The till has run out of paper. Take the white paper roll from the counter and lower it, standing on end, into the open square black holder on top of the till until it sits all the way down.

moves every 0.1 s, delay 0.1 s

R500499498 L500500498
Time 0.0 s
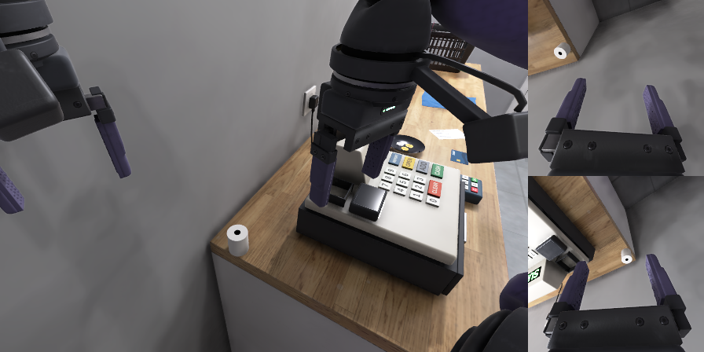C538 R523541306500600500417500444068e574514295 L462532296500600500417500444068e439496245

R498502500
R495507503
R490516510501500501500e493507509
R484526518502501501500e490509513
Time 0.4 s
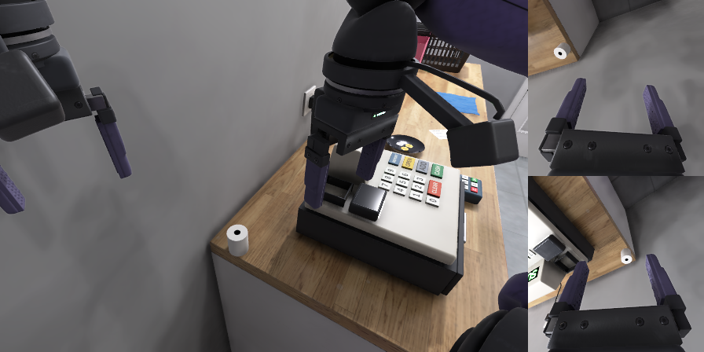C538 R521544309499600500417500444068e573515297 L462532296500600500417500444068e439496245

R480533522503501501500
R479535523503501501500
R479535523503501502500
R479535523503501502500 L500499497
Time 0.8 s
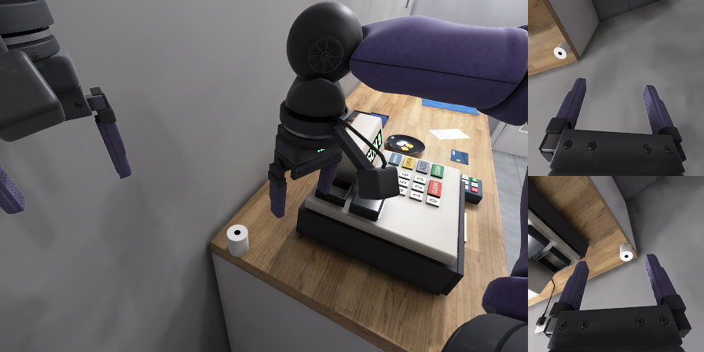C538 R512560319498600503416500445068e567517302 L462532296500600500417500444068e439496245

R479535523503501502500
R479535523503501502500
R480536523504501502500
R480536523504501503500
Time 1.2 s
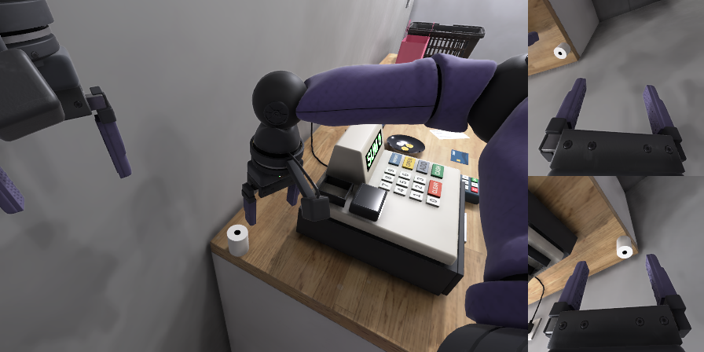C538 R503576330496600507415501447068e557519308 L462532295500600500417500444068e439496245

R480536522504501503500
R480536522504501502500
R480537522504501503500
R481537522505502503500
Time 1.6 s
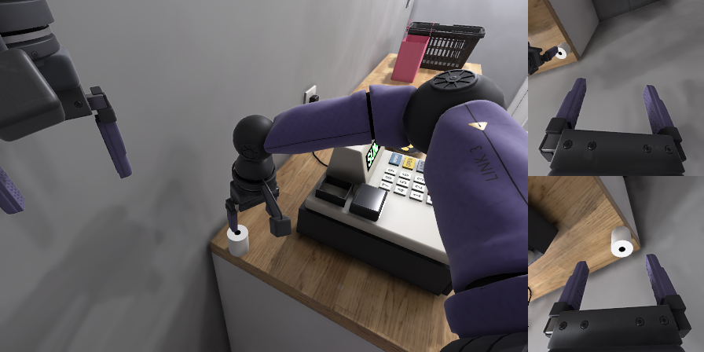C538 R494593341493599512415500448068e545526313 L462532295500600500417500444068e439495244

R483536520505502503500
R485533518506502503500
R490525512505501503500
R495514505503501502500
